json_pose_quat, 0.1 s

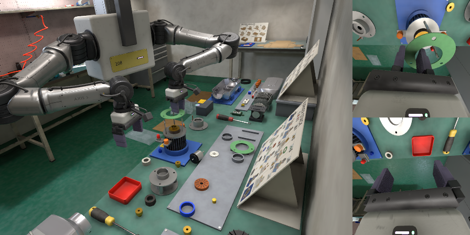R 401 -251 233, 0 0 -100, 38 -92 0, 94. L 335 52 206, 0 0 -100, 10 -100 0, 29. Base. Camera 1029 -589 637, -66 60 -45, 70 71 -8
{"right": {"position": [0.401, -0.251, 0.233], "rotation": [0.001, 0.981, 0.195, -0.001], "gripper": 0.094}, "left": {"position": [0.335, 0.052, 0.206], "rotation": [0.001, 0.999, 0.049, -0.001], "gripper": 0.029}, "base": [0.000, 0.000, 0.000]}

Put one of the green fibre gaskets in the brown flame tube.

{"right": {"position": [0.401, -0.250, 0.233]}, "left": {"position": [0.335, 0.053, 0.201], "rotation": [0.001, 0.999, 0.050, -0.001], "gripper": 0.000}}
